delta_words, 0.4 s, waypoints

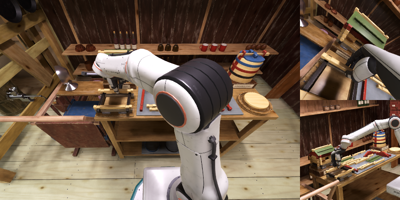R -202 541 582, -1 100 0, 2 0 100, 13, tips 21 49 176, 33 82 178, 9 83 177, -14 60 80, -31 59 72. Base. Camera 634, 0 74 67, 100 0 0

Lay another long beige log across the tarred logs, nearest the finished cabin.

R down 7 away 2 tipaway 0 close 12t502518494i498489496m500491496r500500500l501500500 B500500500
